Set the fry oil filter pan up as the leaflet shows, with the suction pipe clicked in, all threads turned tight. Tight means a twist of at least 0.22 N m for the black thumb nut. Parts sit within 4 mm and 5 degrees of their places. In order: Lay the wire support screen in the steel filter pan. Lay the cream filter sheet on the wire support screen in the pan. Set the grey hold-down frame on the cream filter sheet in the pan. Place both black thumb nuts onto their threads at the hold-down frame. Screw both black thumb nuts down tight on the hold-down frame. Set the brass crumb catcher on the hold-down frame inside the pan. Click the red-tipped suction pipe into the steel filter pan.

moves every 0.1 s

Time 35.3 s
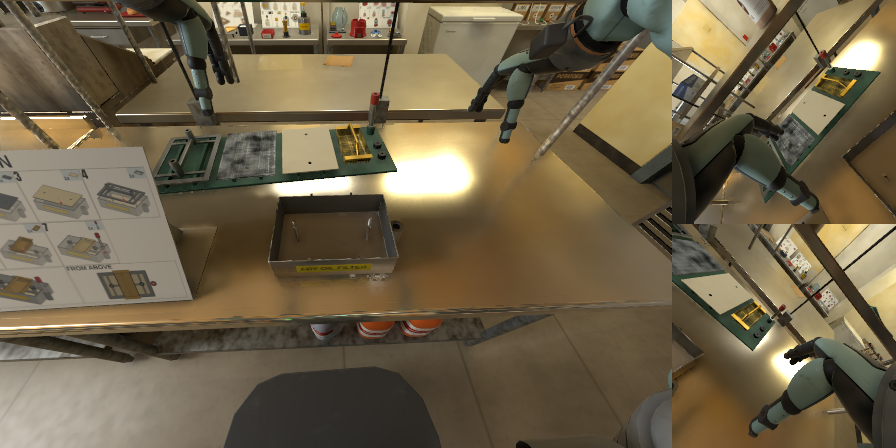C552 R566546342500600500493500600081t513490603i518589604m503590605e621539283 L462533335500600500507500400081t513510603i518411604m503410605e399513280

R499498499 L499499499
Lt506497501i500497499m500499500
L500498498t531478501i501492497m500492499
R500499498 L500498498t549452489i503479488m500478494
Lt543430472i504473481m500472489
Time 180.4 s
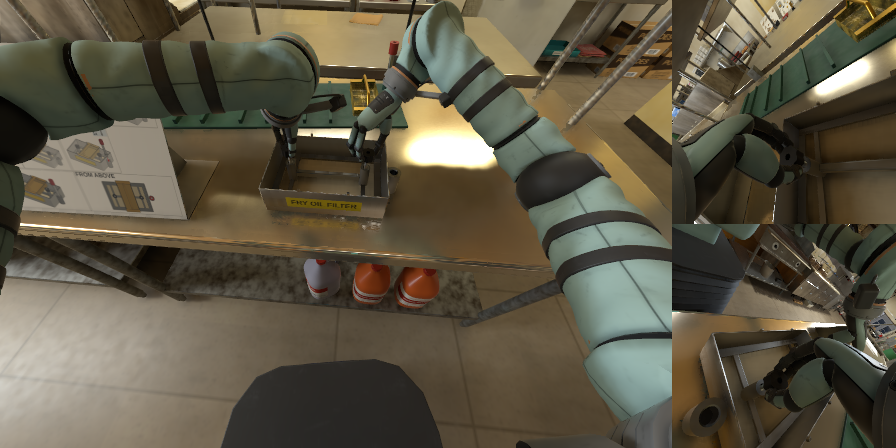C556 R520577349500600500409500459022t513521604i520557606m505556605e581557306 L478577353500600500549500413023t513478604i520443605m505442605e423528297

R500505499 L500505499
R500506498 L500506499
R500506498 L500506499
R500505498 L500505499
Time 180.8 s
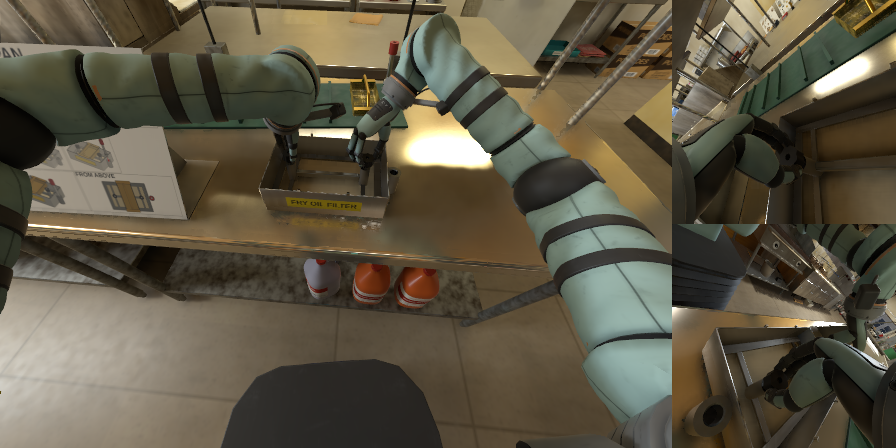C556 R520581349500600500409500459022t513521604i520557606m505556605e581559306 L478581353500600500549500413023t513478604i520443605m505442605e423530297

R500504499500504499500 L499504499501503499500
R500502499500523499500 L499502499500522499500
R500500498500543500500e527516488 L500500498500543500500
R500499499501551500500 L500500498500551500500
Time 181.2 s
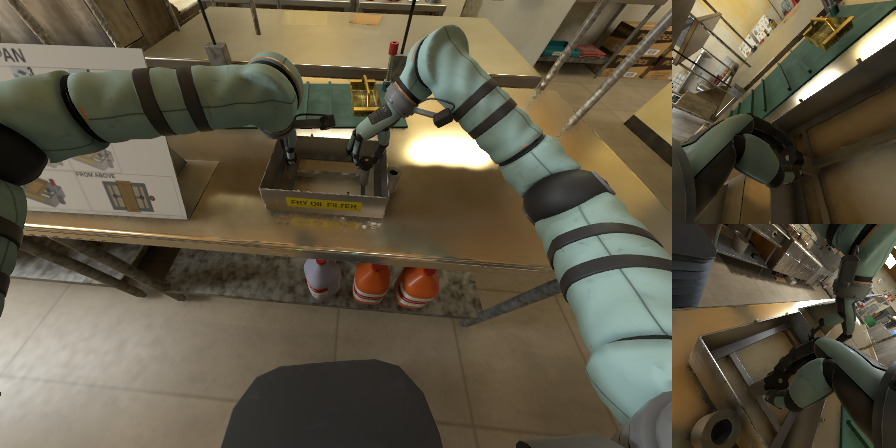C556 R520582349501600500402501482022t512521604i520556606m505556605e588563303 L478582353500600500528500404023t513478604i520443605m505443605e415536295

R500499499501553500500 L499500499500553500500
R500499499500553501500 L499500499501553500500
R500499499500553501500e512493496 L499500499501553500500
R500499498501553501500 L499500499500553500500
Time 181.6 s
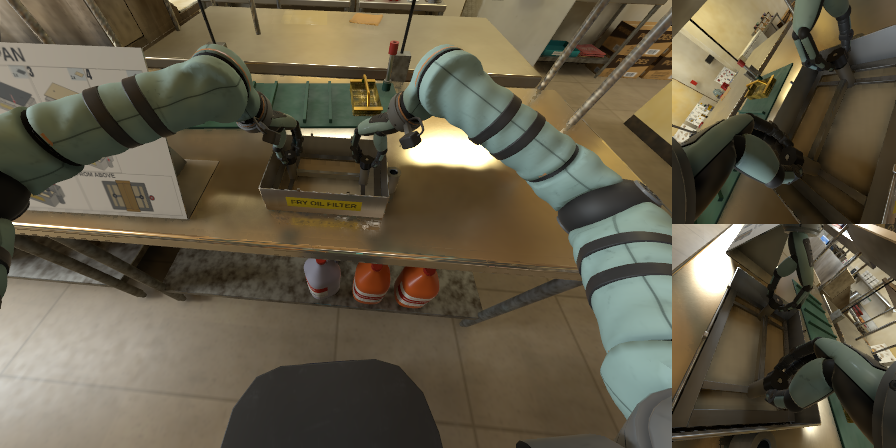C556 R520582350501600499426501567022t512521604i520556606m505555605e598561299 L478582353499600500442500419023t514478604i520443605m505443605e405545291

R500499498501553500500 L499500500500554499500
R499499499500553500500 L499500500500554499500
R499499499500553500500 L500500499500553500500
R499499499501553500500 L500500499500553500500
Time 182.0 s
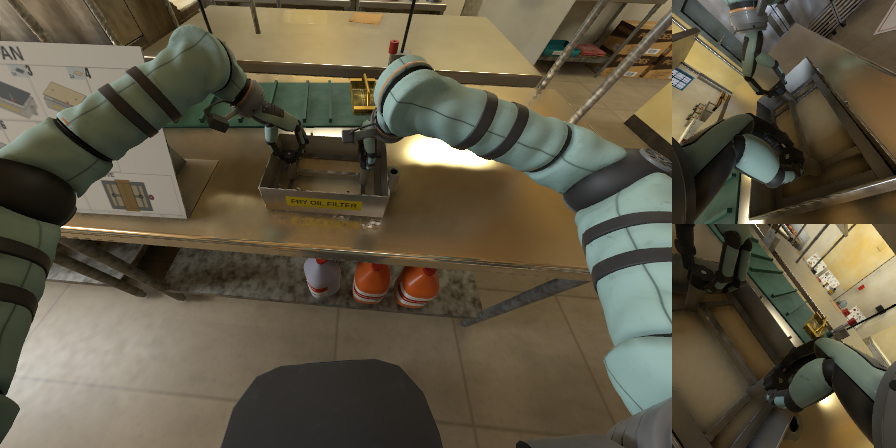C556 R520582349500600499498501600022t512521604i520556606m505556605e592551304 L478582353499600500401500487023t514478604i520443605m505443605e412552295

R499499499501549499500 L500499499500550499500
R500498499501530499500t504511497i499494498 L500499499500531500500
L500499499501511500500
R500498499500502499500 Lt498490498i499507498
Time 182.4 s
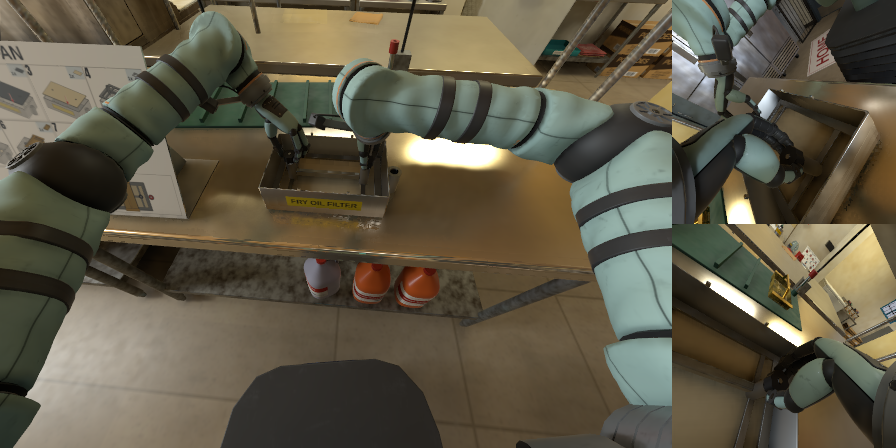C556 R521582349500600501543499590022t512521604i520556605m505555605e583541307 L478582353501600500406501534023t514478604i520443605m505443605e424550299

hold
hold
R499499499500502500500t503508498i499496499m500498499 L500499499500502501500t499492498i499505499m500503500
R499499499500503500500t501503500i500498500m500499500 L500500499500503501500t500497500i500502500m500501500
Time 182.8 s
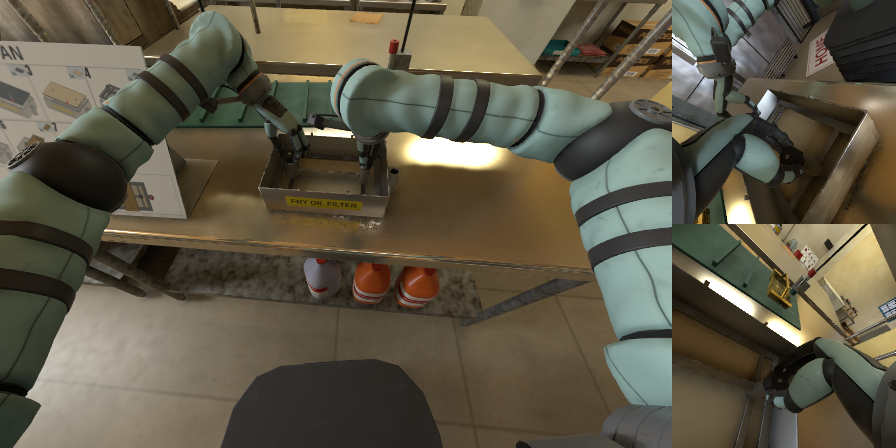C556 R520582349501600501544499590022t512521604i520556605m505556605e582540307 L478582353500600501406500535023t514478604i520443605m505442605e425550299

R500499499500500500500t500499500i500501500m500501500 L500500499500499500500t500501500i500499500m500499500
R499499500500492500500t500499500i500501500m500501500e505513499 L500500499500492500500t500501500i500499500
R499499499499475500500t500498500i500502500m500502500 L499500499500475500500t500502500i500498500m500498500
R500499498499458500500t500498500i500503500m500503500 L499499499500458500500t500502500i500497500m500497500
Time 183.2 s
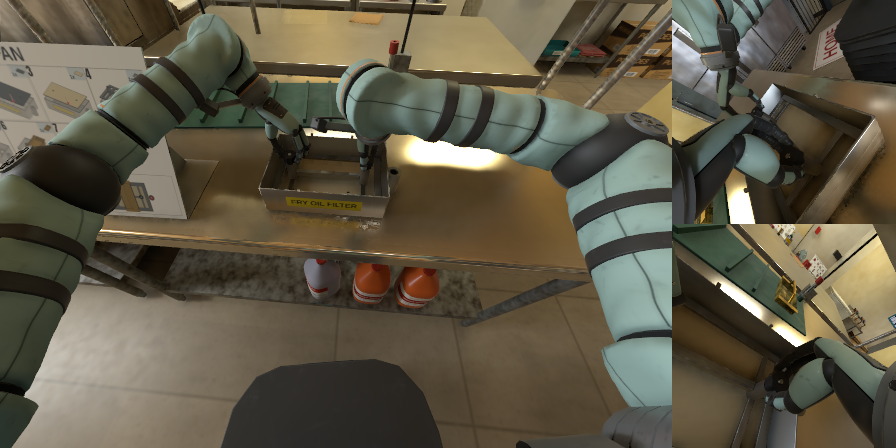C556 R520582349500600500535500594026t512519604i520557605m504557605e585545306 L478582353500600500403500526026t514480605i520441605m505441605e420551298

R500499498500451500500t500495500i500505500m500506500 L500498498500451499500t500505500i500495500m500495500
R500499498500450501500t501496500i500505500m501506500 L500498498501450499500t499504500e468491485
R501499499500449501500t501498500m501504500 L500498498501449499500
R501499500500449501500 L500498498500449498500
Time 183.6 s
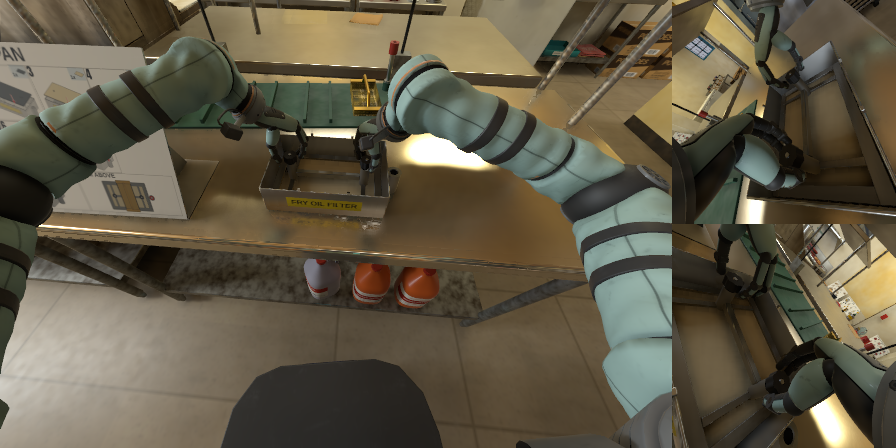C556 R520582349501600499454501589036t512515604i520563605m505564605e597558300 L478582353499600500417499445035t513484605i520436606m505437605e406548291

R501499500500450501500e502519495 L501498499500450498500
R501499500500449501500 L501498499500450499500
R501499500500449501500 L500498499500450500500
R500498499500450501500 L500498499500450500500
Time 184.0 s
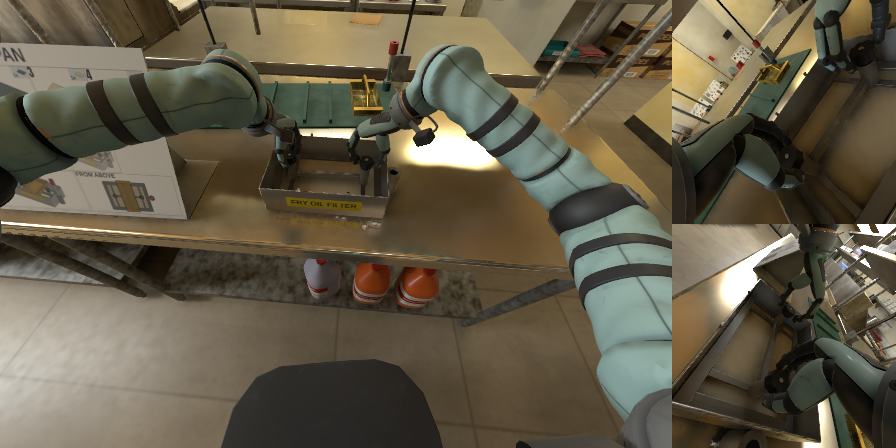C556 R521582349501600500405501531036t513515604i520564605m505564605e595564300 L478583353500600499479500402036t513484605i520436606m505436605e408538292

R499498499500450500500 L501498499500450500500
R499499499500453500500t500503500i500497500m500497500 L500498499501453501500t499496500i500503500m500503500
R499498499501468500500t500505500i500494500m500495500 L500498498501468501500t499493500i500506500m500505500
R499498498501485499500t500505500m500495500 L500497498500484501500m500505500
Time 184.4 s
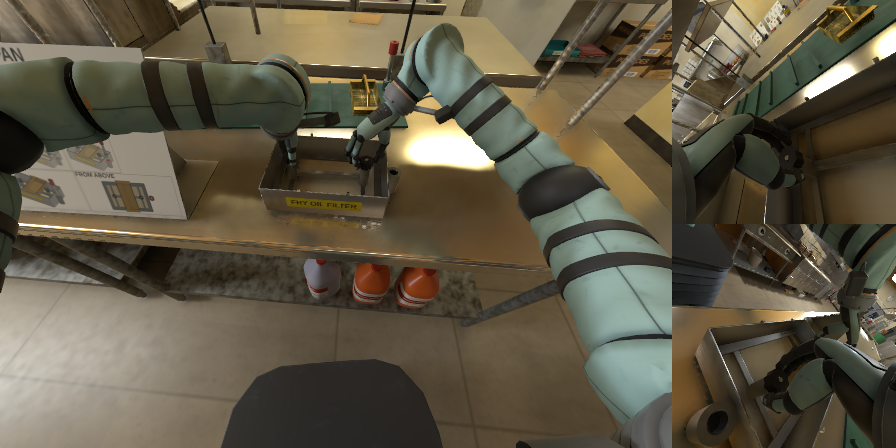C556 R520582349499600500406499466031t513517604i520561605m505561605e583560305 L478583353501600501542500409030t513482605i520439606m505439605e421530296

R500498498500493499500t500504500i500494500m500495500 L500497498500493501500t500497500i500506500m500505500
R500498498500496499500t500504500i500494500m500495500 L500498498500496501500t501500500i500506500m501505500
R499499499500501499500t500499500i500499500m500495500 L500498499500500500500i500506500m501505500
R500499499500509500500t500503499i499498499m500499499 L500499499500508500500t501495499i499502499m500501499
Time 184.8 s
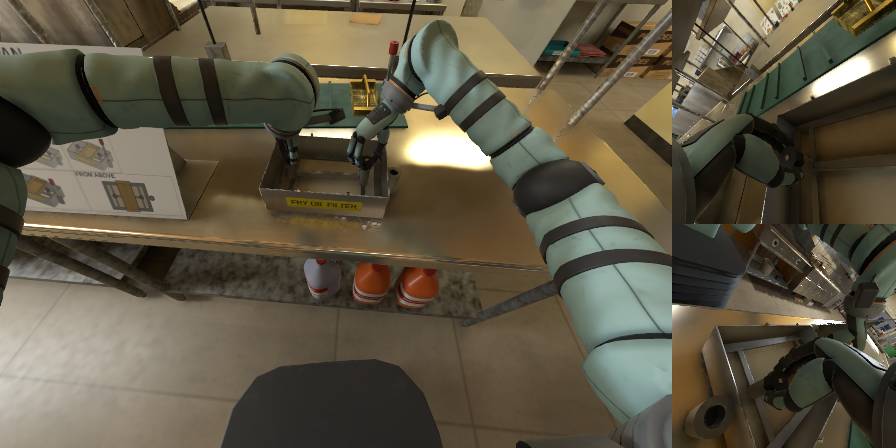C556 R520582349500600500408500461024t513520605i521557606m505556606e582560306 L478582353500600501548501413025t512481605i521444606m506443606e423528297

R501499498500526500500t501509498i499495499m500498499e516512493 L500499498499526500500t501488497i499503498m500503498
R501499499501543500500t501515496i499493498m500496498 L500499498499543500500t501483496i499506498m499505498
R500498499501550500500t502515496i499492498m500494498 L500498498500550500500t501483496i499508498m500507498
R500498498500551500500i499491498m499493498 L500498499501552500500
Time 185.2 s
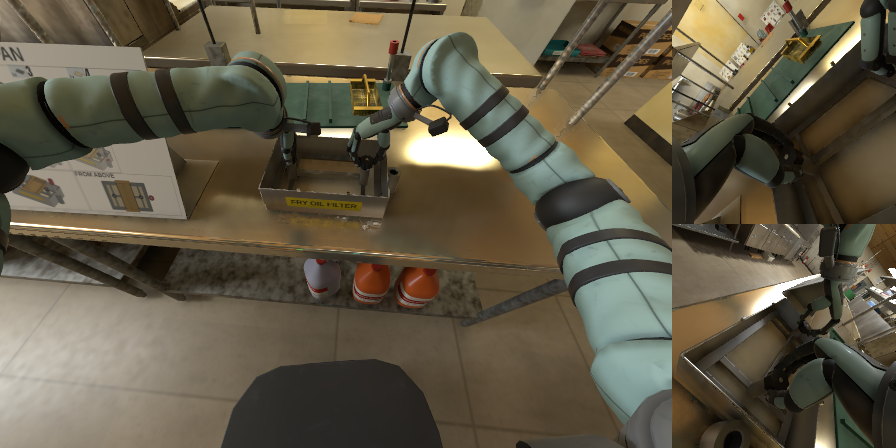C556 R520582349501600500401501516022t512522604i520556605m506556605e593563301 L478582352500600499494499400022t513478605i520444605m505443605e410537293

R500498498500552501500t503514497e518496492 L499498499501552499500t500485496m500508497
R500498499501552501500 L499498499500552499500
R500498499501551500500 L499498500500552500500
R499498498500551500500 L499498500500551499500
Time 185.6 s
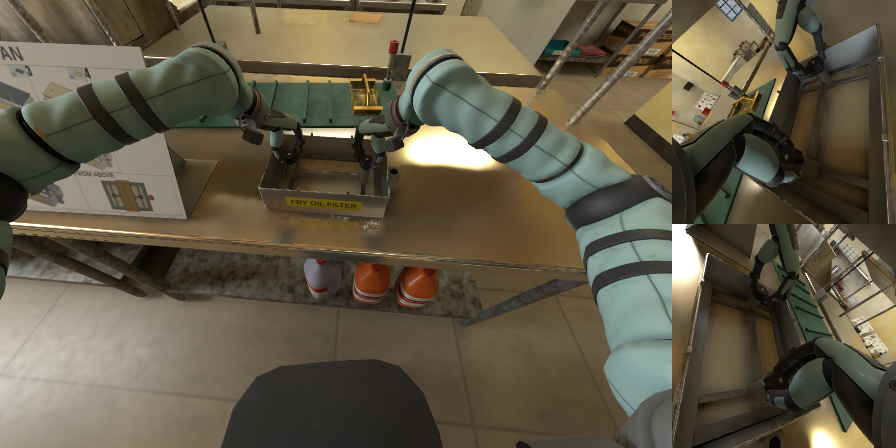C556 R520582349501600500443501582022t512521604i521556606m505555605e598558299 L478582353499600500424499435022t514478605i520444605m505443605e404546291

R499498498500551500500 L499498499500551499500
R499498499501552500500 L499498499500552500500
R499498499501552499500 L500498499500552500500
R499498499500548499500t503511497i499494498m500496498 L500498499500549499500t498489497i499506498m500505498
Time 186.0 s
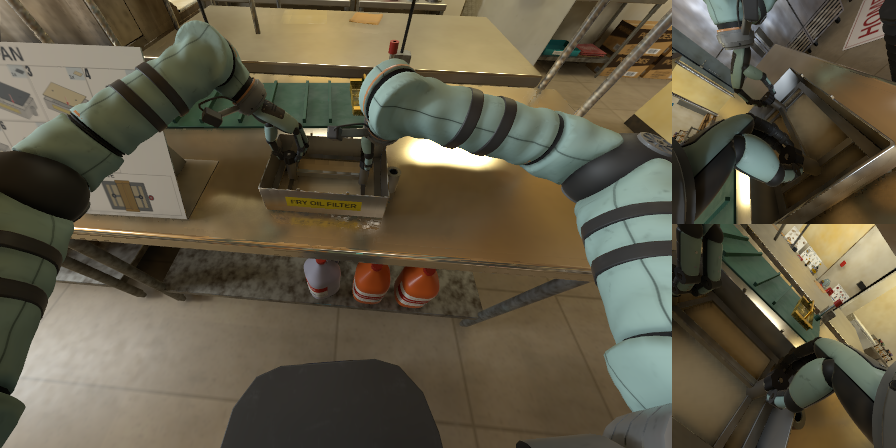C556 R520582349500600500518500598021t511521604i521555606m505555605e588546305 L478582353500600500400500508022t514478605i520444605m505443605e416551296

R499498499501531499500t501504499i500498499m500499499 L500498499500532500500t499496499i500502499m500502499
R499498499501513499500t501500500i500501500m500501500 L500498499500513501500t500501500i500499500m500499500
R499498499500501499500t501499500i500502500m500502500e496504501 L500498499500501501500t500502500i500499500m500499500
R499498499499492499500t501499500i500503500m500502500e505513499 L500498499500492500500t500502500i500499500m500498500
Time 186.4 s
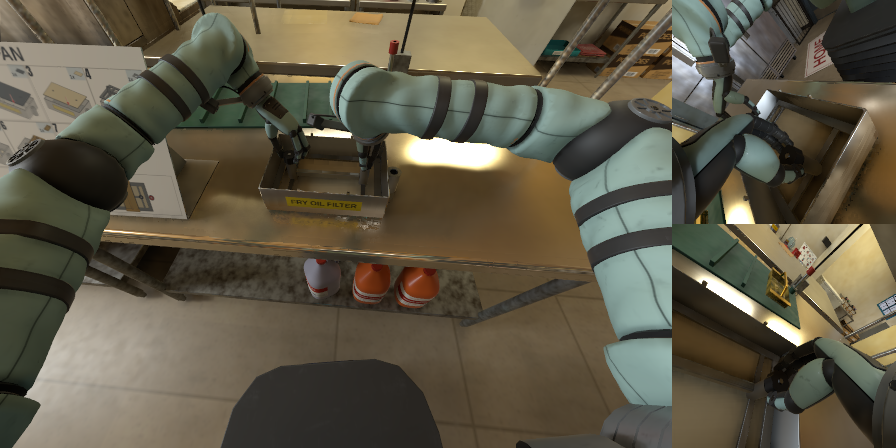C556 R520582349500600501545499589024t510520604i521556606m505556605e582541307 L478582353500600500407500536025t515479605i521442605m505442605e425549299

R499499499499475500500t501498500i500503500m500502500 L500499498500475500500t499502500i500498500m500498500
R500499498499458500500t501495500i500507500m500505500 L499499498500458500500t499505500i500495500m500495500
R501498498500451500500t501495500m500506500 L499498499500451500500t499505500i499495500m500496500
R501499498501449500500t501497500i499504500m501505500 L500498498500450499500t499504500
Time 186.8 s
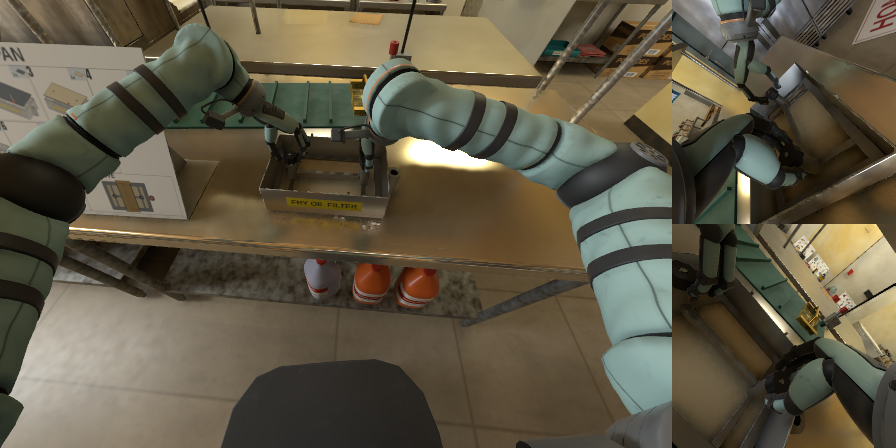C556 R520582349501600499492501600034t511516604i521563606m505561605e592553303 L478583353499600500402499481033t514483605i520437606m505437605e411550294

R501499499500449501500t501499500 L501498498501450499500i500499500
R501499500500449501500 L501498498501450499500
R501499500500449501500 L501498498500450499500t499500500
R500499500500449501500e492515501 L501498499500450499500
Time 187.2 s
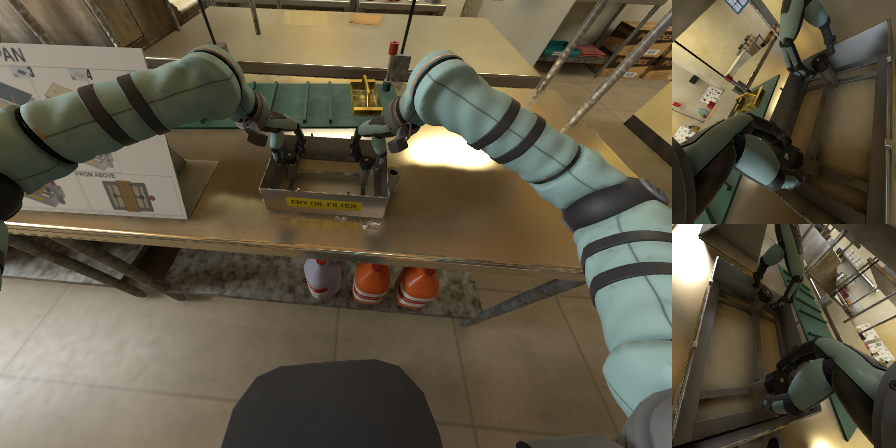C556 R520583349501600500424501565037t512515604i520564606m506564605e598561299 L478583353499600500443500418036t513485605i520436606m505437605e404542291

R500498499500450501500 L500498499500449499500
R500498499500450500500 L500498499500449500500
R499498499500450500500 L500498499500450500500
R499498499500453500500t501503500i500497500m500497500 L500498499501453500500t500496500i499504500m500503500
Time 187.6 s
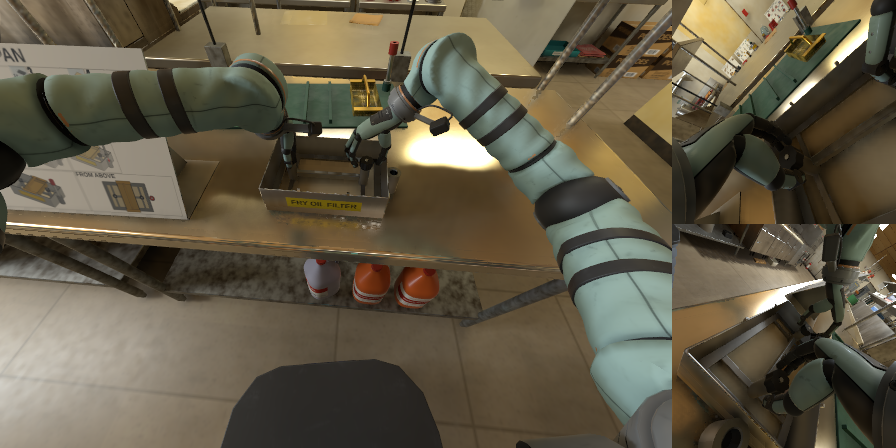C556 R520583349500600500400500493037t512515604i520564606m506564605e589562303 L478583353501600500517500401036t513485605i521436606m505437605e414533295

R499498499500469500500t501505500i500494500m500495500 L500498498501469501500t500494500i499506500m500505500
R499498498500487500500 L500498498500487501500m500505500
Rt500504500i500494500m500495500 L500498498499496501500t500495500i500506500m500505500
Rt500504500i500494500m500495500 Lt500500499i500506500m500505500
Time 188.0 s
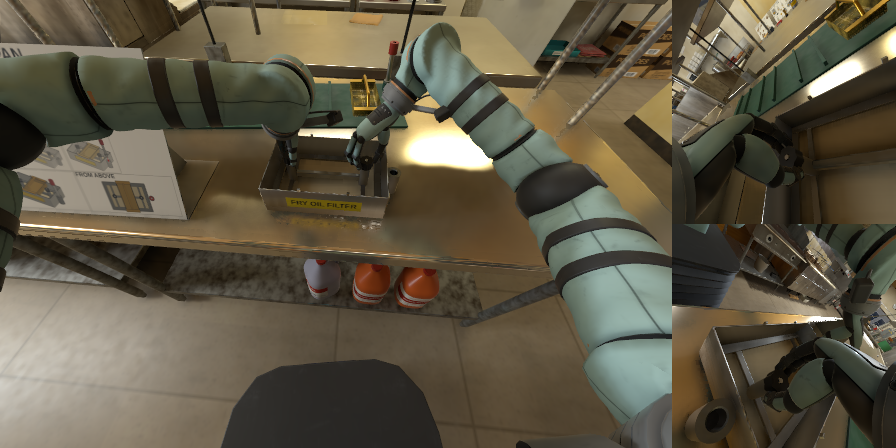C556 R520582349499600500407499464028t513518604i520559606m506560605e583560305 L478583353501600501545500411027t513481605i520442606m505441605e422529296

R500499499501500499500t500499500i500494500m500495500 Li500501500m500505500
Ri500499500m500495500 Lt500495499i500502499m500502499
R500498499500504500500t500504500i500497499m500499500 L500498498500503500500t501488498i499504498m500503498
R501499499500522500500t501511498i499494498m500498499 L500498498500522500500t501483496i499507498m500505497
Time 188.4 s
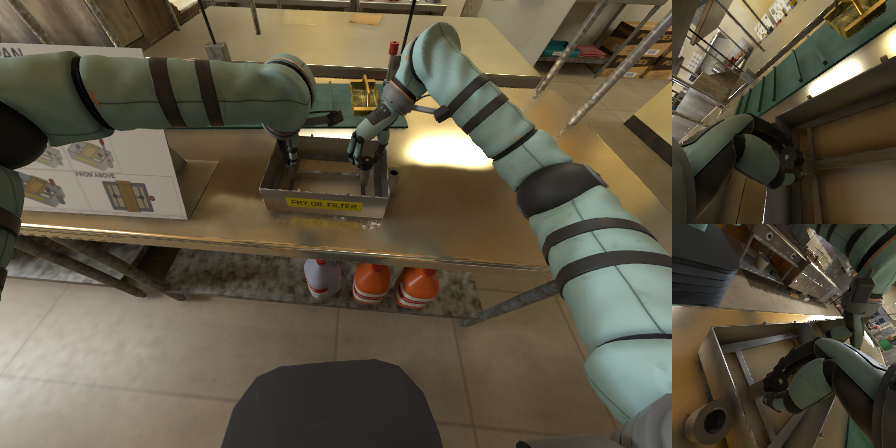C556 R520582349500600500406500465025t513518604i520556606m506555606e584560305 L478583353500600500544500410024t513480604i520443605m505443606e422529297

R501499499500542499500t501517496i499492497m499495497e525512489 L500499499500542500500t501486497
R500499499500550500500i498491497m499494497 L499498499500550500500t500486496i499507498m500506497e464523488
R500498499501552501500t503515496i498490497m500492497 L499498499500551500500t500485496m500507498
R500498499501552501500m500493498 L499498499501552499500i499508498
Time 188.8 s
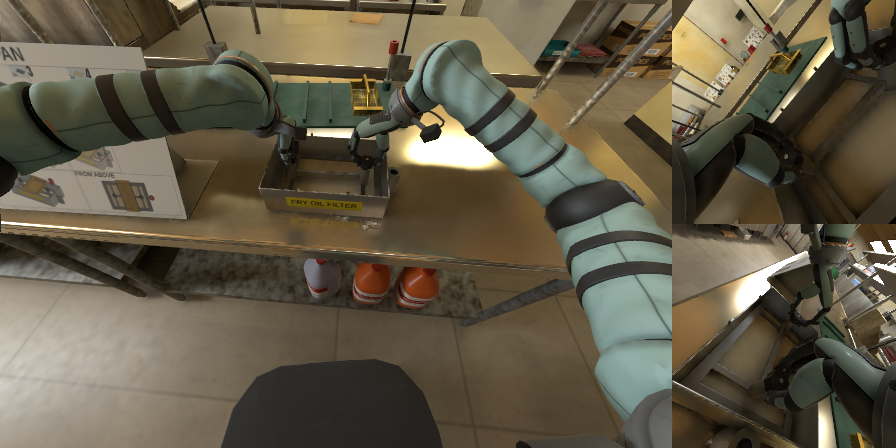C556 R520582349501600500407501536022t511521604i520555605m505555605e596562300 L478583353499600499475499403022t514478604i520444605m505444605e408537292

R500498499500551501500t503515496 L499498499501552499500
R500498498500551500500e499487503 L499498500500552499500
R500498498500551500500 L499498500500552499500
R500498499501552500500 L499498500501552500500
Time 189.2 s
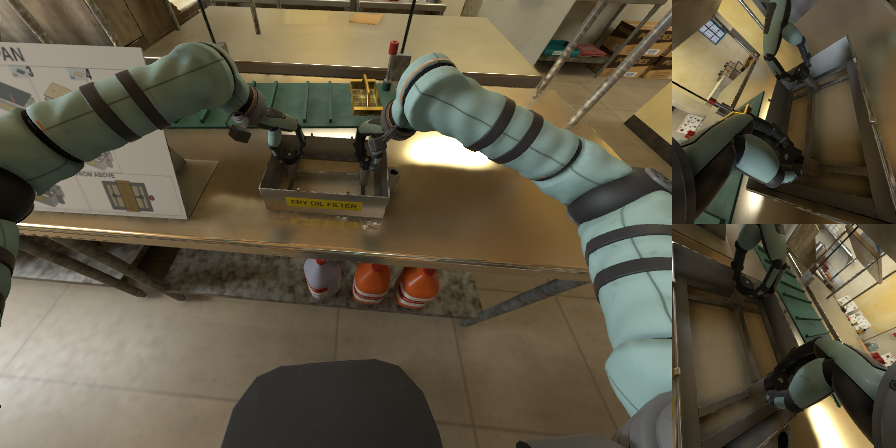C556 R520582349501600499460501591022t512521604i520555605m505555605e597556300 L478583353500600500413499450022t514478604i520444605m505444605e406547291

R499498499501552500500 L499498499500552500500
R499498498500551500500 L500498499500552499500
R499498499500548499500t502512497i499493498m500495498 L500498500500549499500t499490498i499506499m500505498
R499498499501532499500t501504499i500498499m500498499 L500498499500532500500t499496499i500502499m500502499
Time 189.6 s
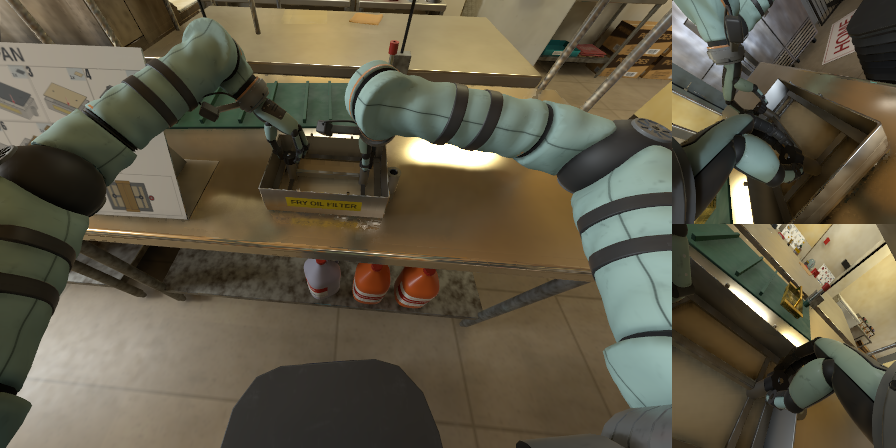C556 R520583349500600500535500594022t511520604i520555605m505555605e584543306 L478583353501600500403501526022t515478604i520443606m505443605e421550298

R499498499501513499500t501500500i500501500m500501500 L500498499500513500500t500501500i500499500m500499500
R499498498499501499500t501499500i500502500m500502500 L500498499500502501500t500501500m500499500
R500498498499492500500t501499500i500502500m500502500 L500499499501492501500t500502500i500498500m500498500
R499499499499475500500t501498500i500503500m500502500 L500499498501474500500t499502500i500498500m500498500
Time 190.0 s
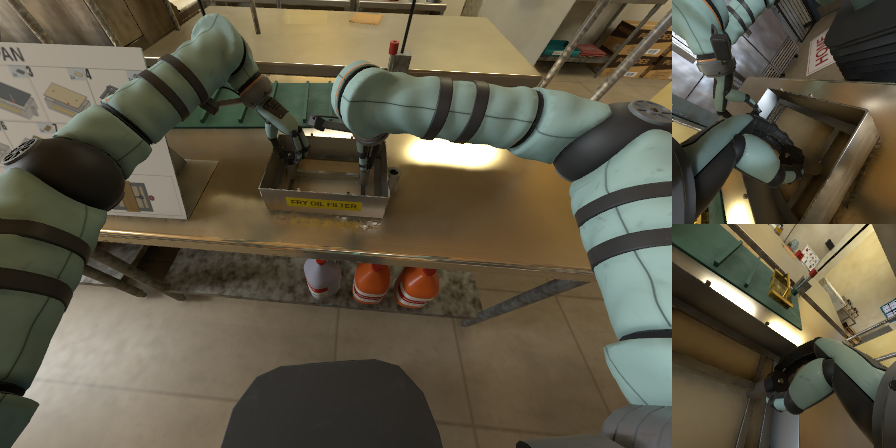C556 R520582349500600500541500591026t511518604i520557605m505557605e583541307 L478583353500600500405500531026t515480605i520441606m505441606e423549299

R499499498499458500500t501495500i500507500m500506500 L500498498500458500500t499506500i500495500m500495500
R500499498500451500500t501496500i500506500m500507500 L500498498500451499500t498505500i499495500
R501498499501449500500t501498500 L500498498500450499500i500497500
R501498499500449501500m500502500e519528487 L500498498500450499500
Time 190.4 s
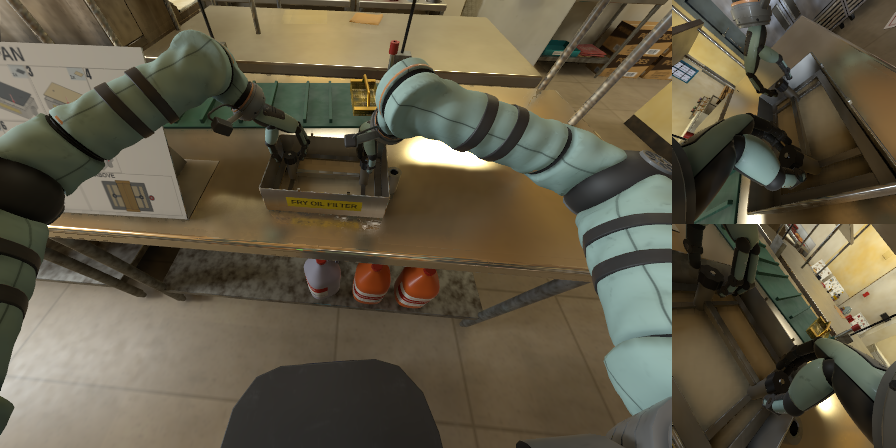C556 R520582349501600500472501596036t512515604i520563605m505564605e595554302 L478583353499600500407499462035t514484605i520436606m505437606e408548292

R501499499500449501500 L500498499500449499500
R501500499500450501500 L501499499500450499500
R500499500499450501500 L501499499501450499500
R499498500499450500500 L500498499501450500500
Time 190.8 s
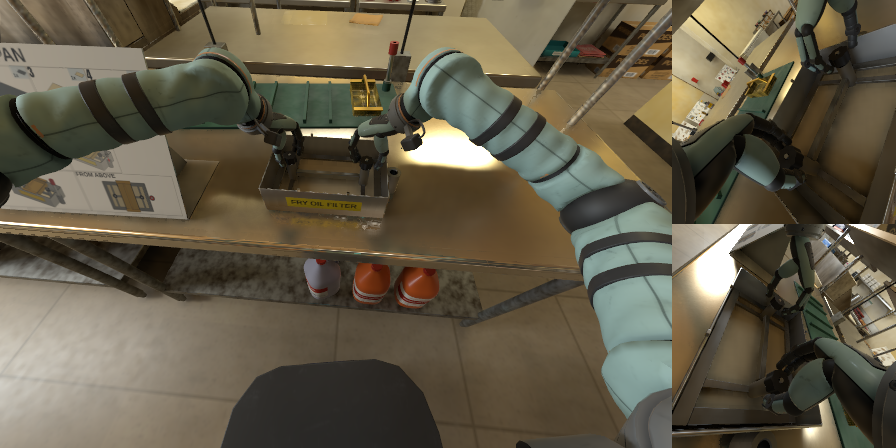C556 R520583349501600500413501549037t512515604i520564605m505564605e597562299 L478583353500600500461500408036t513485605i520436606m505436606e406539291

R500499499500450500500 L500498499500450500500
R500499499500449501500e469501514 L500498499500450500500
R500498499500452501500t500503500i500497500m500497500 L500498498500452500500t499496500i500504500m500504500e540477512
R499498499501468500500t500505500i500495500m500495500 L500497498500468501500t499494500i500506500m500506500
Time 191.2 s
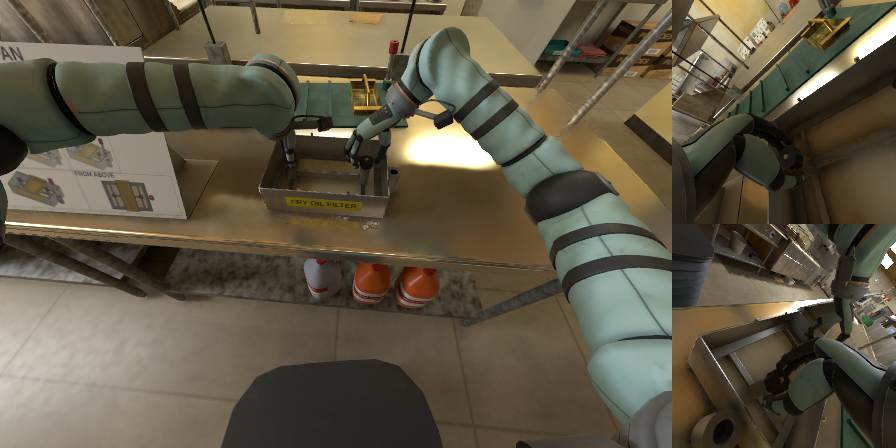C556 R520583349499600499403499475036t513515604i520563605m505564605e586561304 L478583353501600500534500406035t513484605i520437606m505437606e419529295

R499497498501485499500i500495500m500495500 L500496498500485501500i500506500
R499498497500493499500t500504500i500495500m500495500 L500498498500493501500t500495500i500506500m500506500
R500498498500497499500t500504500i500495500m500495500 L500498499500496501500t500501500i500506500m500506500
R500499499500501499500t500499500i500495500m500495500 L499499499500500500500i500506500m500504500
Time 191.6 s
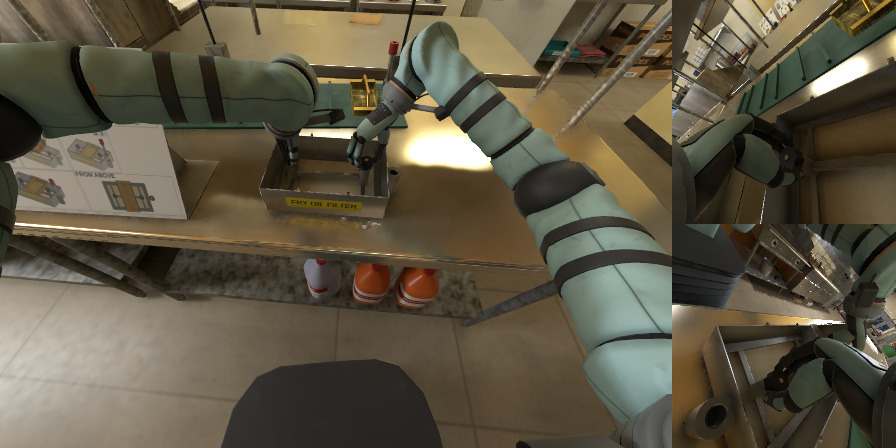C556 R520582349500600500408500460026t512519604i520558605m505558605e582560306 L478583353500600501548500412025t512480605i520443606m505443606e424526297

R500499499500508500500i500499500m500497500 L499499498500508500500t501495499i499502499m500502499
R500499499500526500500t501505499i499497499m500498499 L500499498500526500500t501488498i499503499m500504498
R501499499501543499500t501513497i499496498m500496498 L501499498500543500500t501483496i499506498m500506497
R501498499501550499500t502516496i499493498m500494497 L500498498500550500500t501483496i499507498m500507497
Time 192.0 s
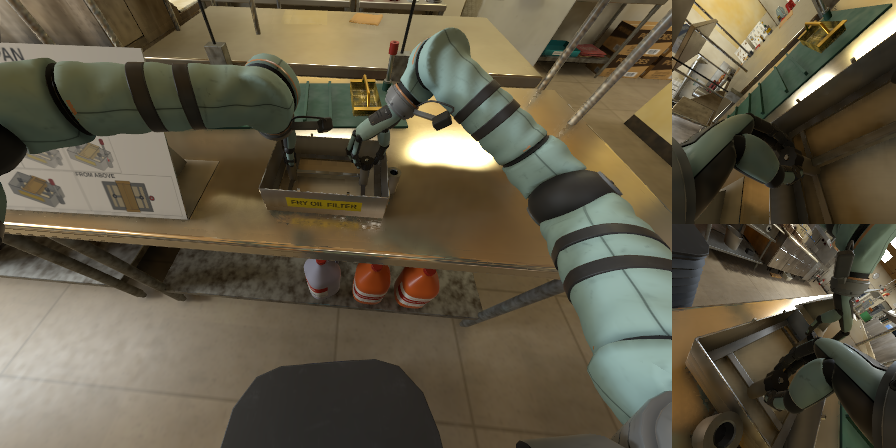C556 R520583349501600500400501496024t512520604i520556605m505556605e590562303 L478583353500600500514500401022t513479605i520445606m505444606e415531294

R500498499500552501500m500493497e525502488 L499499499500552500500i499509498m500508497
R500498499501552501500i499492498 L499499499500552500500t500485496m500509497
R500498499501552500500 L499498499501552499500
R500498499501551501500 L499498499501552499500
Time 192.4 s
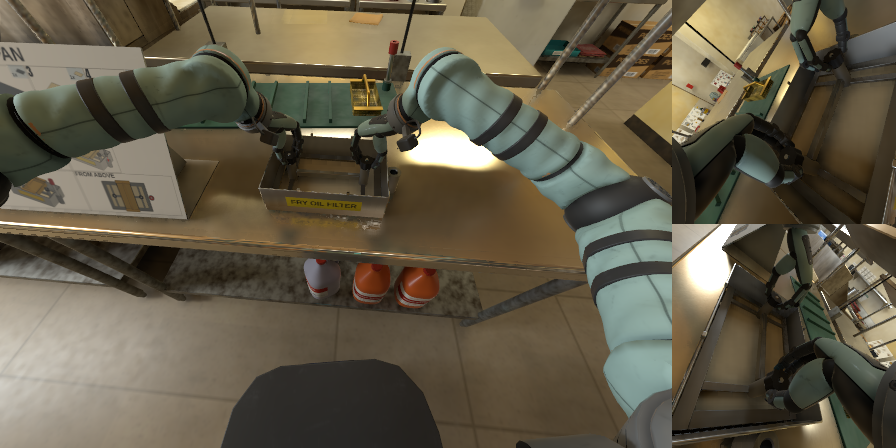C556 R520583349501600500428501569023t513521604i521556605m506556605e599559299 L478583353499600500439499421021t513478605i521445606m506444606e404541290

R499498498501551501500t501514497e490485508 L499499500500552500500
R499498499500552501500 L499499500500552500500
R500498499500552500500 L499498499500552499500
R499498499500552500500 L499498499500552499500
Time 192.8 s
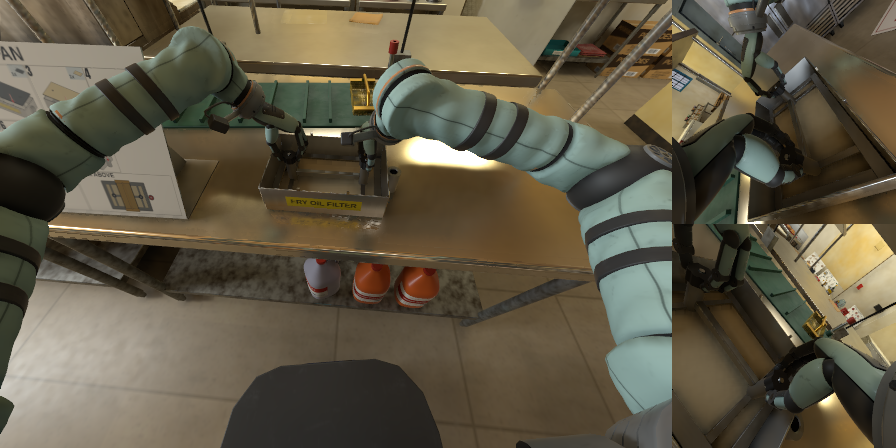C556 R520582349500600500499500600022t512521604i521555605m506556605e592550304 L478582353500600500401500488021t514478605i521445606m506444606e411549294

R499498499500548500500t502511498i499495499m500495499 L500498500500549500500t499488497i499507498m499507498
R500497499500531499500t501504500i500499500m500498500 L500498499500532500500t500496499i499502499m500502499
R500497499500513499500t501500500i500501500m500501500 L500498499501513500500t500501500i500499500m500499500
R500498498500502500500t501499500i500502500 L500499499501502500500t500502500i500499500
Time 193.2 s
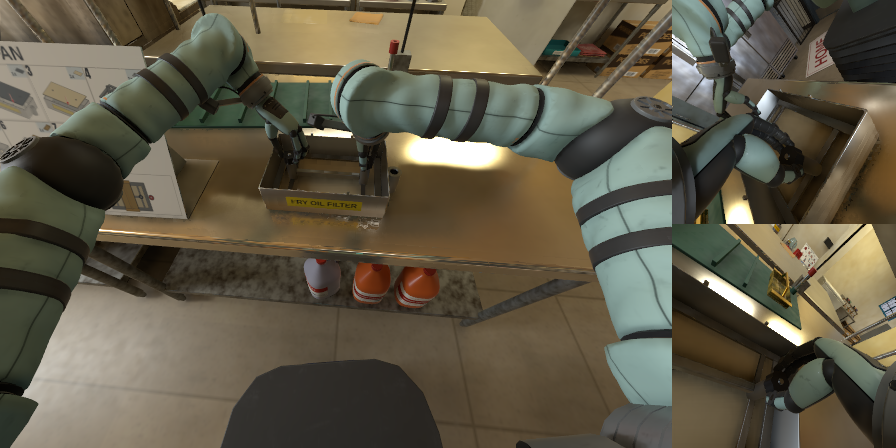C556 R520582349500600500545500589024t511519605i521555605m506557606e582540307 L478582353501600500407501536023t515479605i521443606m506443606e425549299

R500498498500493500500t501499500i500503500m500502500 L500499499500493500500t499502500i500499500m500498500
R499499499499474500500t501498500i500503500m500502500 L500499499500475501500t499502500i500498500m500498500
R499500498499457500500t500495500i500506500m500505500 L499499498500458501500t499505500i499493500m500494500
R501499498500451500500t500496500m500505500 L499498498500451499500t499505500i499492499m500494499
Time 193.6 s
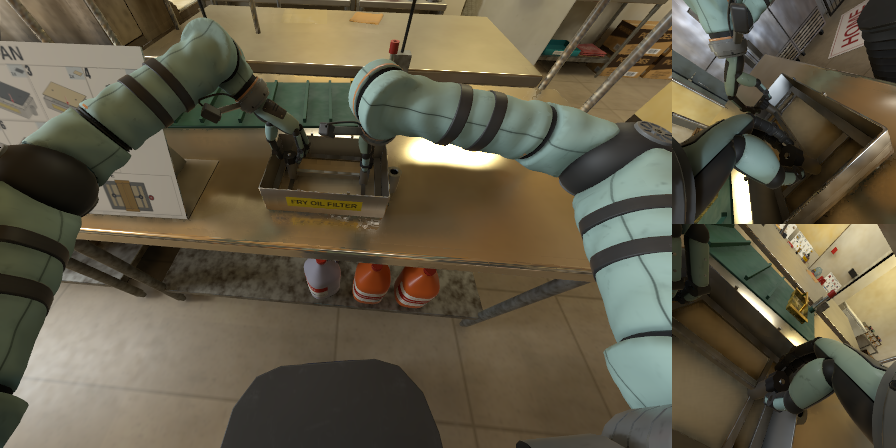C556 R520582349500600499510501599030t512517605i521560605m506560605e589547304 L478583353499600500400499500030t514482605i521440606m506440606e415549296

R501498499500450500500t501498500 L500498498500449499500t499503500i499494499m500496499e468487484
R501499499500449501500i499502500 L500498498500449499500i500499500
R501499499500449501500e512525490 L501498499501450499500i500501500
R501499500500450501500 L501498499501450499500i500502500
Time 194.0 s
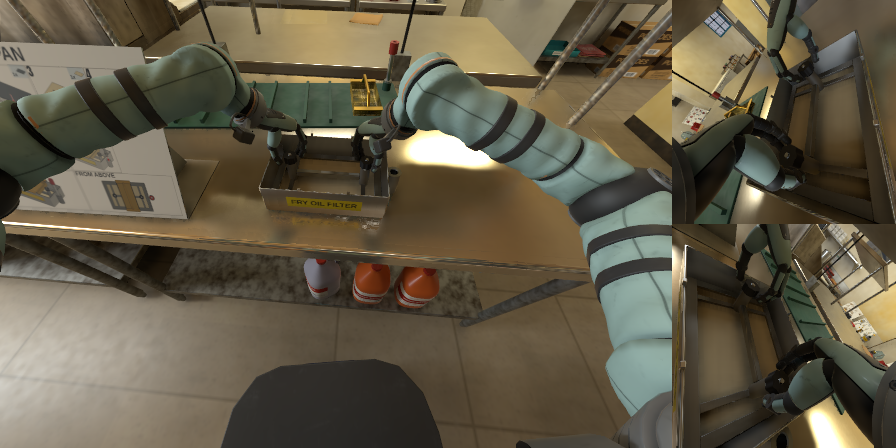C556 R520582349501600499446501584036t512515605i520563605m506563605e598558300 L478583353499600500422499437037t513485605i520435606m506436605e404541290

R501499500500450501500 L500498499500450499500
R500499499500449501500 L500498499500450499500
R500499499500449500500 L501498499501450500500
R499498499500450500500 L500498499500449500500
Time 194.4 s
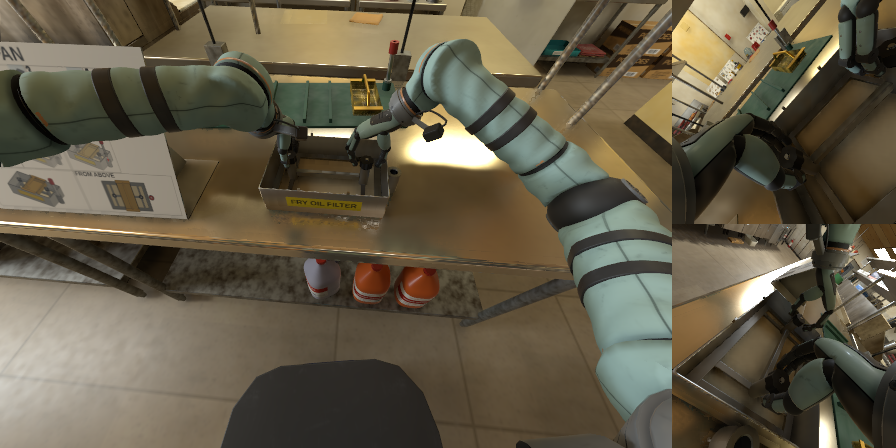C556 R520583349501600500401501512036t513515605i520564605m506563605e593562301 L478583353501600500498500400036t513485605i520436605m506436605e411531293

R499498499500453500500t500504500i500498500m500497500 L500498499500452501500t500497500i500503500m500503500
R500498499500469500500t500506500i500495500m500495500 L500497498500469501500t500495500i500505500m500505500
R500498499500487500500m500495500 L500497498500487501500t500495500i500505500
Rt500505500i500495500m500494500 L500498498500496501500t500495500i500506500m500505500
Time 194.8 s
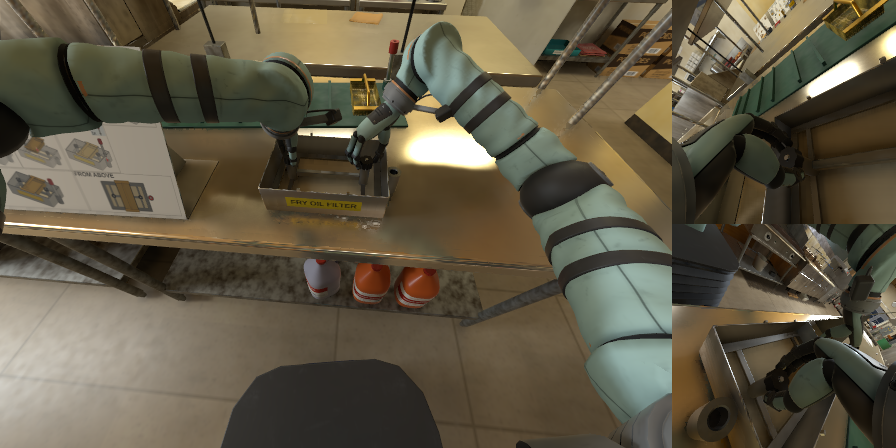C556 R520582349500600500407499464028t513520605i520560605m506559605e584559305 L478582353501600500545500411029t513481605i520440605m506440605e422525296

R499498498t500504500i500495500m500494500 Lt500495500i500506500m500505500
Rt500499500i500495500m500497500 Lt499500500i500506500m500505500
Rt500502499i500499500 Lt500499500i500501500m499500500
Rt501509498i500498499m499496498 Lt500492498i499503499m499502499
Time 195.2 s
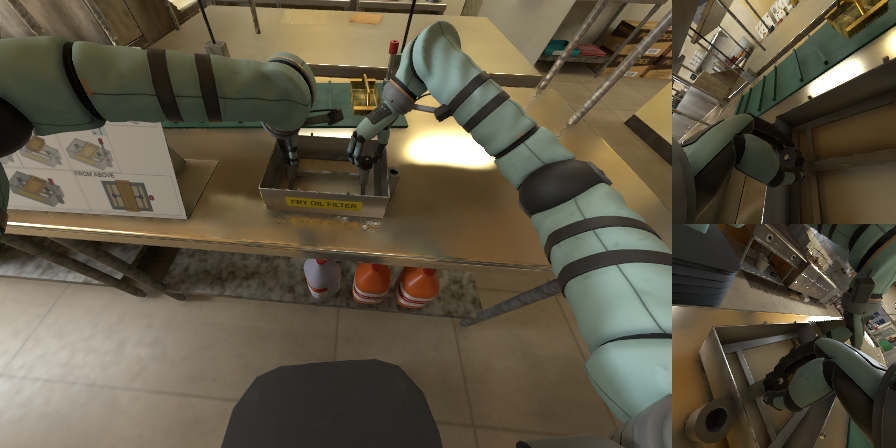C556 R520582349500600500407500464025t513519605i520557606m506556606e584559305 L478582353500600500545500411025t513481605i521444606m505443605e423525296

Rt501515496i499496498m499494497 Lt501486496i499505498m500504498
R501499499t501517496i499494498m499492497 Lt501482495i499507498m500507498
L500499498t501484496
Ri499493498m500492497 Li499508498m500507498
Rt501514496
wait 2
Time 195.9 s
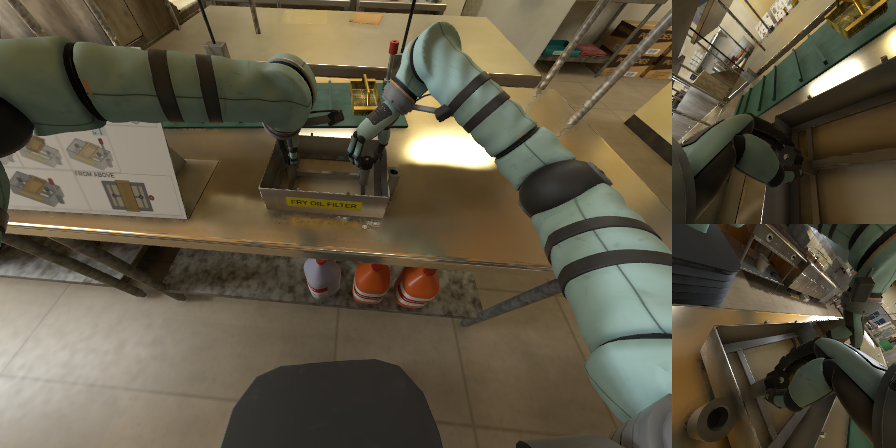C556 R520582349500600500407500464022t513522604i520557605m505556605e584559305 L478583353500600500545500411021t513478604i521445605m506443605e423525296

R500499499501522500500 L500499499500522500500
R500499499501544499500e528512487 L500499499500544500500
R501499499500551500500 L499499499500551500500
R501499499500551501500 L499499499500552500500
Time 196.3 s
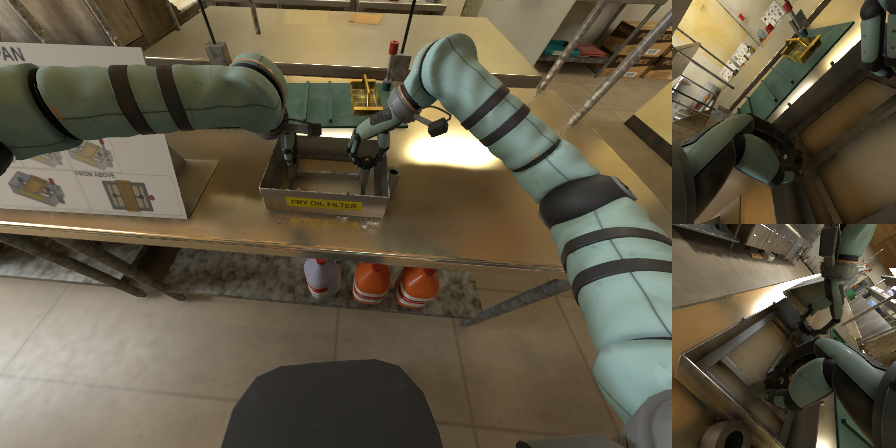C556 R521583349501600500401501517022t513522604i520557605m505556605e594562301 L478583353500600499494499400021t513478605i521445605m506443605e411532293

R501499499501551501500 L500499499501552500500
R500499499501552500500e509490497 L500499499501552499500
R500498499500552500500 L499499500500552499500
R500498499500551501500 L499499500500552500500
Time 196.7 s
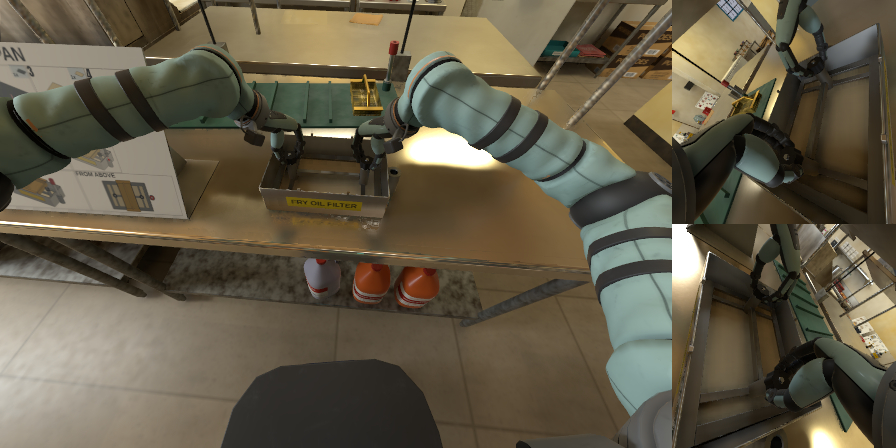C556 R521583349501600500443501582022t513522604i520557605m505556605e599557300 L478583353500600500425499434021t514478605i521445605m506444605e405542291

R500499499501551501500 L500499500500552500500
R500499499500552500500 L500499500500552499500
R500498500500552500500 L500499500500552499500
R500498500501548500500t500511497i499495499m500494498 L500499499500548500500t499489497i499506498m500505498
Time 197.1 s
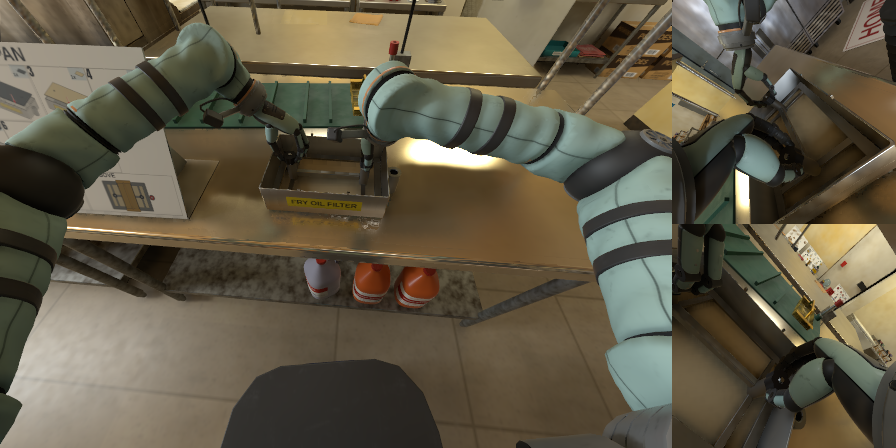C556 R521583349500600500518500598022t513521604i520556605m505556605e588546305 L478583353500600500400500508021t515478605i521445606m506444605e417549297

R501498500501531500500t500504500i500499500m500498500 L501499499501532500500t499496499i499502499m500502499
R501498499500513500500t501500500i500501500m500501500 L501498499501513501500t500501500i500499500m500499500
R500498499499502500500t501500500i500503500m500502500 L501498499500501501500t500501500i500499500
R500499499499493500500t501500500i500503500m500503500 L501499499500493501500t500502500i500499500m500498500e498507499
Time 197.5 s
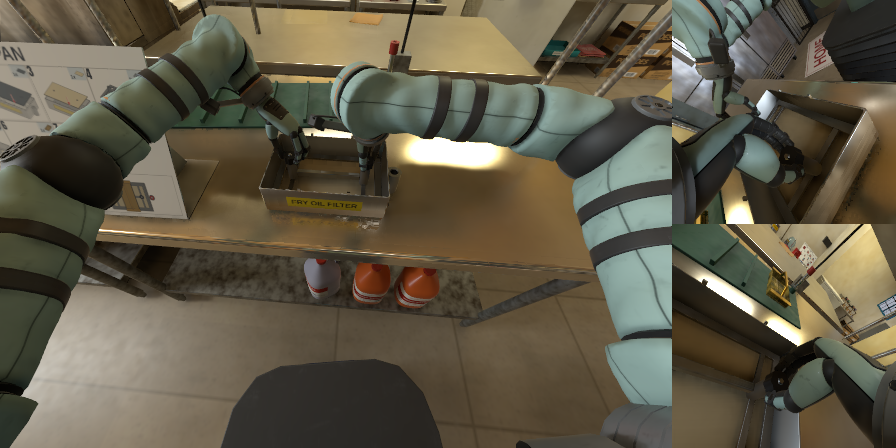C556 R521583350500600500545500589026t512519605i520557605m505557605e582539307 L478583353501600500406500535024t515480605i521443606m506442605e425548299

R500499498500475500500t501499500i500503500m500503500 L500499499500475501500t499502500i500498500m500498500
R500499498500458500500t501496499i500505500m500506500 L500499499500458500500t499505500i500493500m500495500
R501499498500450500500 L500498498500451499500t498505500i499492500m500495500
R501499498500449500500t500497500e527533485 L500498498500449499500i499495500
